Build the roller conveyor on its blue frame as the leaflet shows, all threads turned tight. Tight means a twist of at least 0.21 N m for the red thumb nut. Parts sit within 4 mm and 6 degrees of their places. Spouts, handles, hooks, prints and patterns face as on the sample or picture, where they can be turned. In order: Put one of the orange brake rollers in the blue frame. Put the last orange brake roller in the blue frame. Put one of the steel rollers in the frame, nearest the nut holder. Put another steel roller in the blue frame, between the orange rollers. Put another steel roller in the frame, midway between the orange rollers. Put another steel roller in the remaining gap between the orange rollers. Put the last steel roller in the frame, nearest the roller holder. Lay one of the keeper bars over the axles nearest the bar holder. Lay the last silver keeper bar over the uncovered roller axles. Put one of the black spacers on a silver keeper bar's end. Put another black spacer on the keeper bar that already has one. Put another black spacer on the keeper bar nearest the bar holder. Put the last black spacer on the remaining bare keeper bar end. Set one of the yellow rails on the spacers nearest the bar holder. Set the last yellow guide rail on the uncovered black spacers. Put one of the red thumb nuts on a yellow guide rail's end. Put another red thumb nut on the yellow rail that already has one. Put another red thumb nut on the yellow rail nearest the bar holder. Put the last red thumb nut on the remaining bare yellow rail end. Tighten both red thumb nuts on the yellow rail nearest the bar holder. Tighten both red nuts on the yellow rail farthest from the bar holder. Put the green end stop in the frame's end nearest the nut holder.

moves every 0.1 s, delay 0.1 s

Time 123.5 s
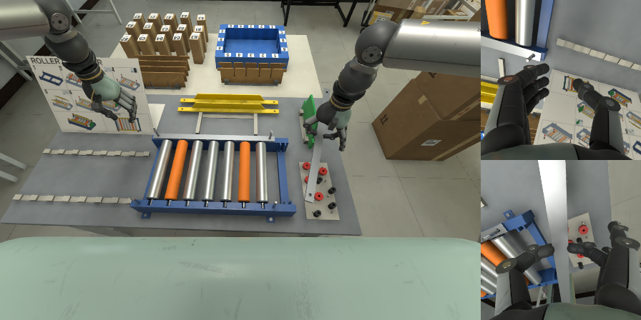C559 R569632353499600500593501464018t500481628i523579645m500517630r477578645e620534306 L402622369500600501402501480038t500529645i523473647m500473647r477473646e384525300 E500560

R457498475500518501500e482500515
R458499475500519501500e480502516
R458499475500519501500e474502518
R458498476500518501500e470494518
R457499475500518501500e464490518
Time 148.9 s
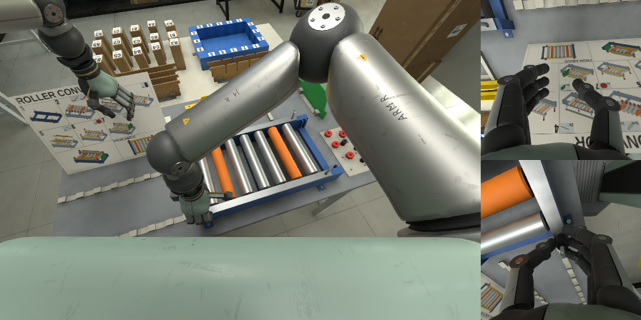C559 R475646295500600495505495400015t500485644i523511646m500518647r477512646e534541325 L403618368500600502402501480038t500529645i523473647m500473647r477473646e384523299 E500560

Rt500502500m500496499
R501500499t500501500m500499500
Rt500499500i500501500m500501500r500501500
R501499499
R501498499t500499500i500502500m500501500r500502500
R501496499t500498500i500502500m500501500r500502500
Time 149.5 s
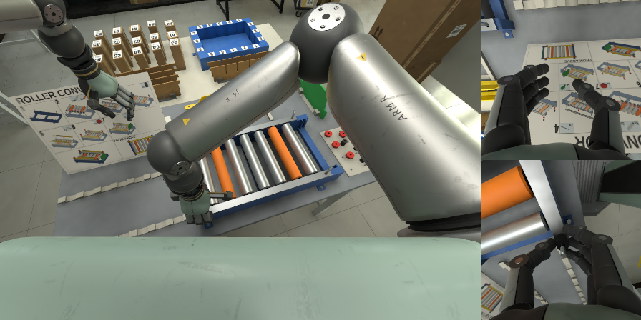C559 R475646295500600495505495400018t500484645i523512646m500519647r477512646e534541325 L403618368500600502402501480038t500529645i523473647m500473647r477473646e384523299 E500560

R501492499t500495499i500506500m500505499r500506500
R501486499t500492500i500510501m500507500r500509501
R505478500i500509501m500505500r500509501
R511472503i500506500m500501500
R524476510t500497500i500503500
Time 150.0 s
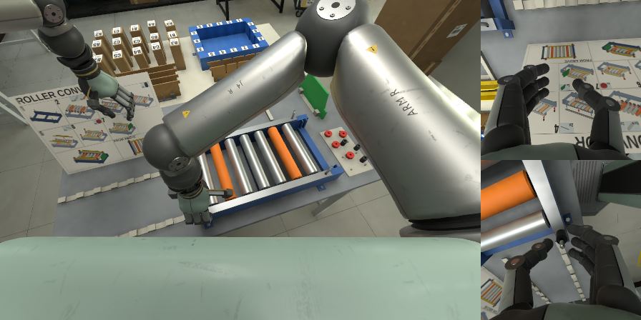C559 R476640295500600495505495400030t500477645i523521647m500525647r477521646e536537325 L403618368500600502402501480038t500529645i523473647m500473647r477473646e384523299 E500560

R536484518500501500500i500502500
R543493522500502500500
R546499525500502500500e549494504
R544503527500503500500e546496501
R542504528500503500500
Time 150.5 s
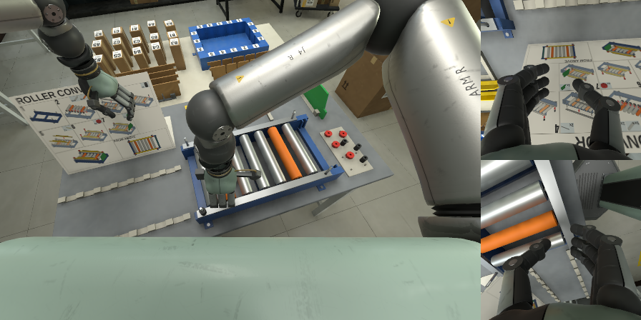C559 R494633305500600495503495400033t500474645i523524647m500525647r477523646e558531328 L403618368500600501402501480038t500529645i523473647m500473647r477473646e384523299 E500560

R542504530501503499500
R541504530501504499500
R542504531501504500500
R542504530501504500500
R542504529501504500500
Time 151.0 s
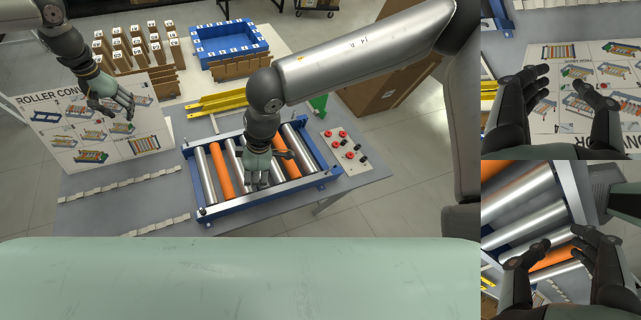C559 R517636322500600496496496400033t500474645i523524647m500525647r477523646e583531326 L403618368501600502402501480038t500529645i523473647m500473647r477473646e384524299 E500560

R543504529501503500500e533501488
R544504528501503500500e530501487
R545504525501504500500e529502486
R546505522501505500500e529503485
R548505520501504500500
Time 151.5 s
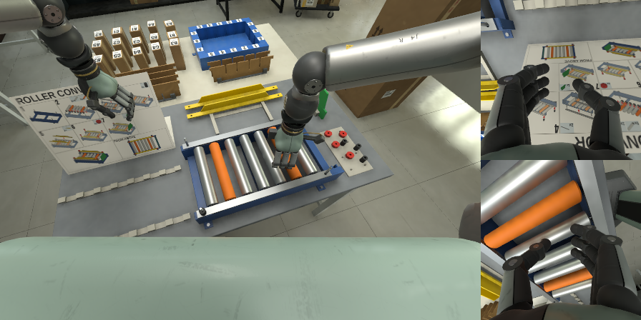C559 R540638338499600497489497401033t500474645i523524647m500525647r477523646e602532319 L403618368500600502402501480038t500529645i523473647m500473647r477473646e384524299 E500560

R550505517501504500500
R549505513501504500500
R551505509501505499500
R551505505501505499500
R551505502501504500500e527511476
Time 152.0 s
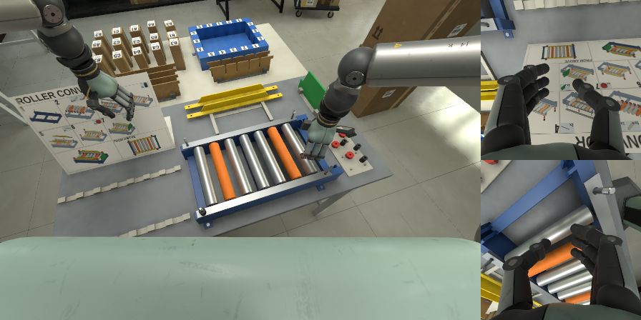C559 R567642347499600498481498402033t500474645i523524647m500525647r477523646e619534308 L402618368500600502402501480038t500529645i523473647m500473647r477473646e383524299 E500560

R552505499500504500500e526512475
R552505498500505499500
R551505498501505499500
R550505499501504500500
R550505501501504500500e514513481
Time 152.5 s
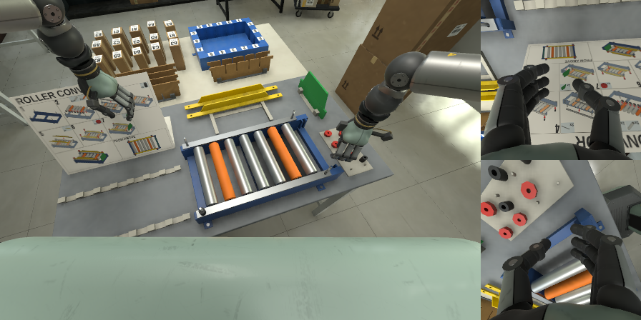C559 R596645348499600499473499404033t500474645i523524647m500525647r477523646e633540294 L402618368500600502402501480038t500529645i523473647m500473647r477473646e383523299 E500560

R551507504501504499500
R549509506
R543513508500501500500
R535517507500501500500e500512503
R520516505501501499500
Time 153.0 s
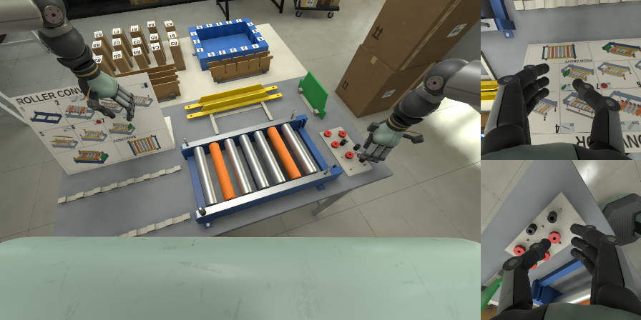C559 R623651350499600499468499405033t500474645i523524647m500525647r477523646e638545287 L402618368500600502402501480038t500529645i523473647m500473647r477473646e383524299 E500560

R507513501
R500506500
hold
hold
hold
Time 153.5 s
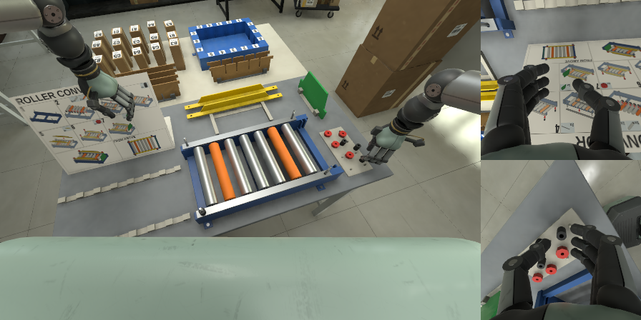C559 R628656352500600500467500406033t500474645i523524647m500525647r477523646e637549288 L402618368500600502402501480038t500529645i523473647m500473647r477473646e383524299 E500560

R500499499
hold
R499499499
hold
hold
R499499499
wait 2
R499503499
R499508498
R499512498
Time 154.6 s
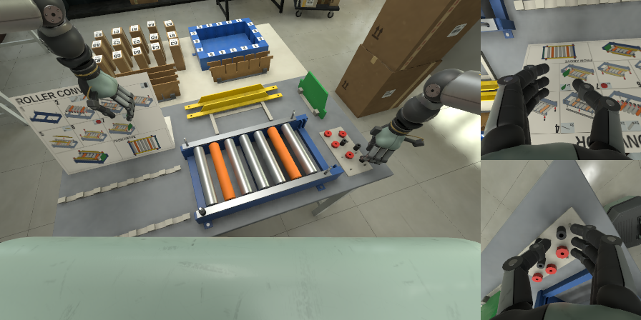C559 R628657352500600500467500406033t500474645i523524647m500525647r477523646e637549288 L402618368500600502402501480038t500529645i523473647m500473647r477473646e383524299 E500560

R500514499t500501500i500498500m500498500r500499500
R500513499t500505500i500495500m500495500r500495500
R499510499t500508500i500492500m500492500r500492500
R499505499t500511500i500490500m500490500r500490500
Rt500502500i500499500m500498500r500499500
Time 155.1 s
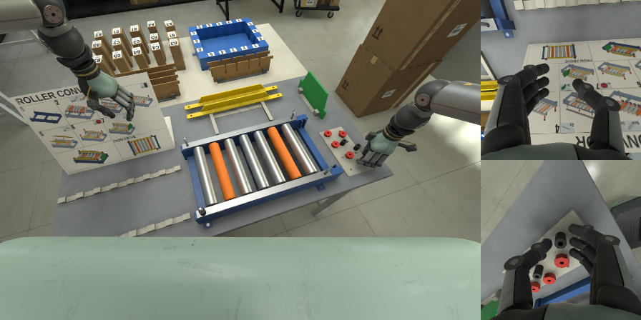C559 R628664352500600500467500406025t500478645i523520647m500520647r477519647e636552289 L402618368500600502402501480038t500529645i523473647m500473647r477473646e383524299 E500560

Rt500505498i500497499m500497499r500498499
Rt500505498m500496499r500498499
Rt500506498i500497499
Rm500495499
Rt500504499i500498500m500494498
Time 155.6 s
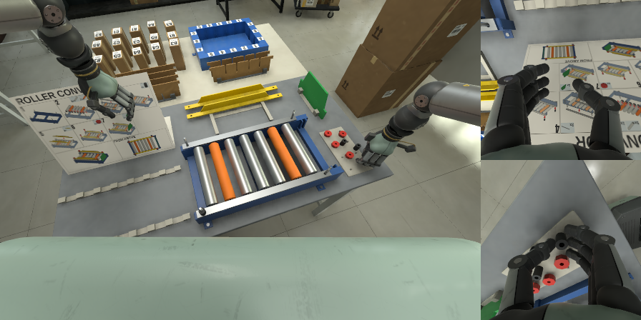C559 R628665352500600500467500406017t500483644i523514646m500517647r477514646e636552290 L402618368500600502402501480038t500529645i523473647m500473647r477473646e383524299 E500560

R500494499r500499500
R500487499
R498480498r500499500
R494474497m500493498r500499500
R485471492
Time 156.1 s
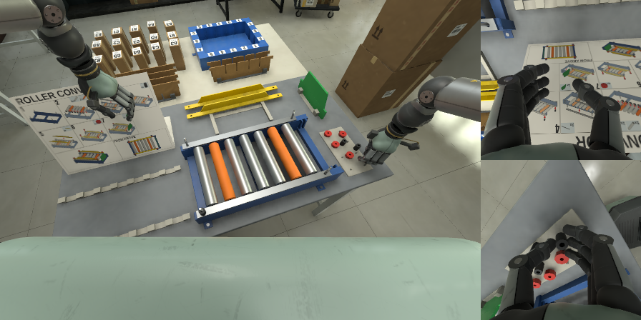C559 R628660352500600500467500406016t500484644i523512646m500517647r477513646e637550288 L402618368500600501402501480038t500529645i523473647m500473647r477473646e383524299 E500560

R474470487
R466471484499500500500
R462473482
R461475481499500501500e498490501
R461476481498500501500
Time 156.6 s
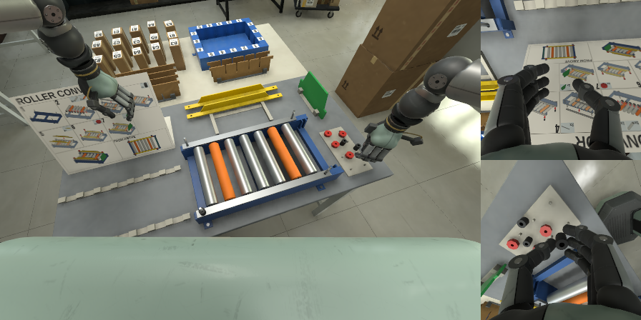C559 R613644345500600500467500406016t500484644i523512646m500517647r477512646e640546283 L402618368500600502402501480038t500529645i523473647m500473647r477473646e383524299 E500560

R460477481
R459479480
R460481480499500501500e492485510
R460483481498500501500e490483514
R464488482e489488515
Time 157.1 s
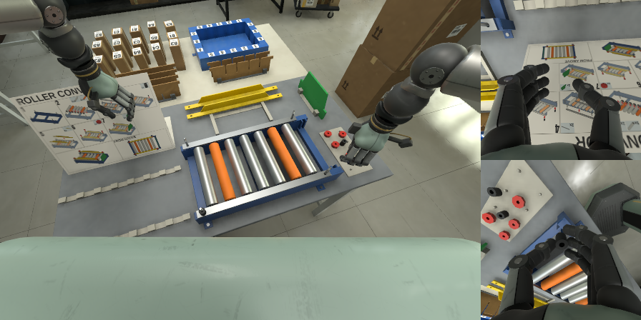C559 R591633335499600498467498406016t500484644i523512646m500517647r477512646e638540285 L402618368500600501402501480038t500529645i523473647m500473647r477473646e383524299 E500560

R471496485e490493514
R483503491499500501500
R493507496
hold
R500502499
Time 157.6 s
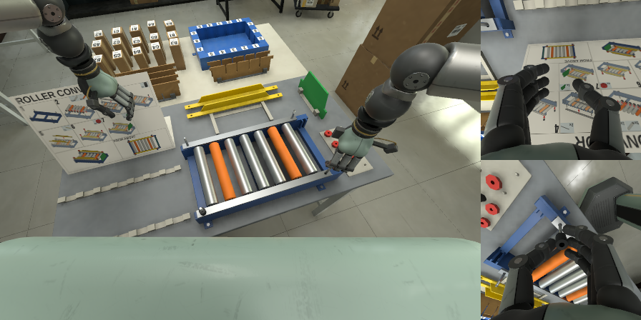C559 R578631329498600496467496406016t500484644i523512646m500517647r477512646e635536290 L403618368500600502402501480038t500529645i523473647m500473647r477473646e384523299 E500560

hold
hold
hold
R501500499
R501501500499500500500
R500502500498500501500
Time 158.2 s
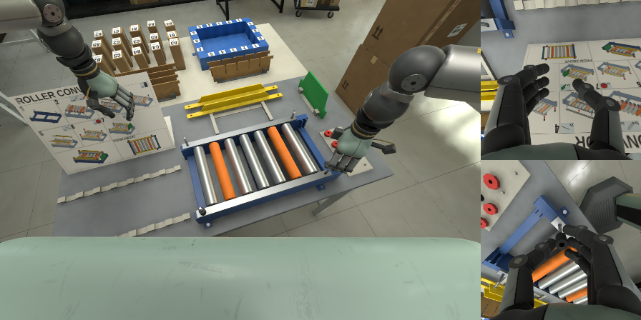C559 R578632329498600496467496406016t500484644i523512646m500517647r477512646e635537290 L402618368500600502402501480038t500529645i523473647m500473647r477473646e384523299 E500560

R500502499
R500503499499500500500
R500504499
R500505499
R501505499
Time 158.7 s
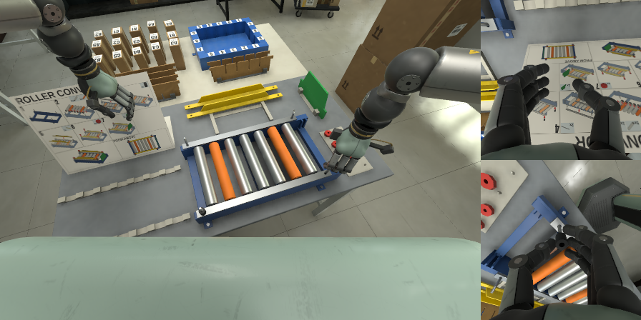C559 R578634329497600493467493406016t500484644i523512646m500517647r477512646e634537291 L402618368500600502402501480038t500529645i523473647m500473647r477473646e383523299 E500560

R501505499
R500505499
R500504499
R500504499
R500505499
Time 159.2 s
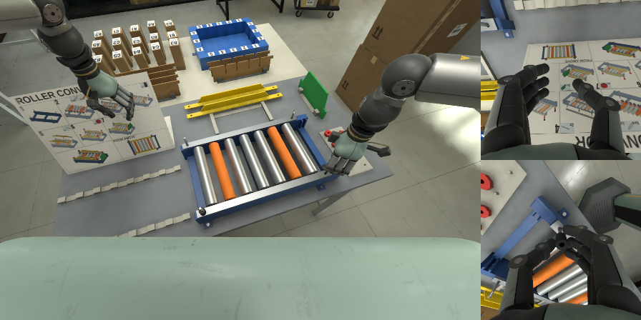C559 R579637329497600493467493406016t500484644i523512646m500517647r477512646e634539292 L402618368500600502402501480038t500529645i523473647m500473647r477473646e383523299 E500560

R500505499
R500505499
R500505499
R500505499
R500505499
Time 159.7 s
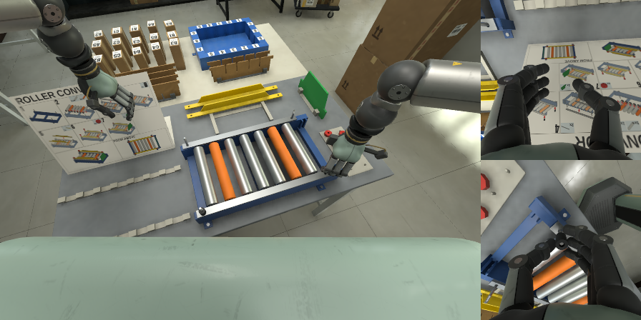C559 R579640329497600493467493406016t500484644i523512646m500517647r477512646e634540293 L402618368500600502402501480038t500529645i523473647m500473647r477473646e383523299 E500560

R500505499
R500505499i500499500m500492497
R500505499
R500504499
R500505498
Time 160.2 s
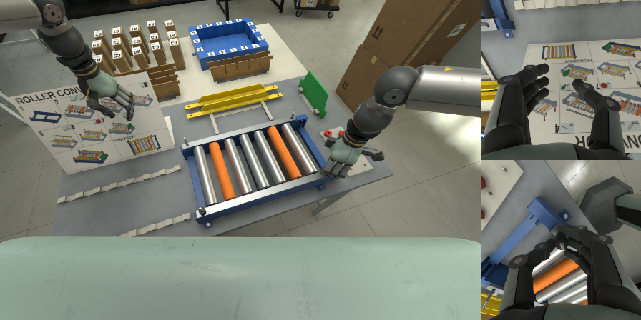C559 R579643329497600494467493406016t500484644i523512646m500517647r477512646e633541293 L402618368500600502402501480038t500529645i523473647m500473647r477473646e383523299 E500560

R500505498
R500505499
R500504500
hold
hold
